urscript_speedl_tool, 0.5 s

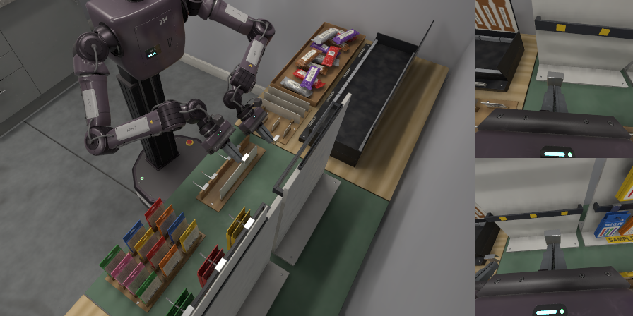R 1 897 650, 68 59 -44, -55 0 -84, 3. L 119 1001 814, 68 59 -44, -55 0 -84, 3. Base. Camera 1153, 0 81 59, 100 0 0

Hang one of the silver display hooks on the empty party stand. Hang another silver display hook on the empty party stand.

speedl(in_tool([0.275, 0.064, 0.038, 0.00, -0.03, 0.01]), a=5) # right
rq_move(255) # right
speedl(in_tool([0.172, 0.005, 0.102, 0.00, -0.02, -0.01]), a=5) # left
rq_move(255) # left
set_base([0.000, 0.000, 0.000])
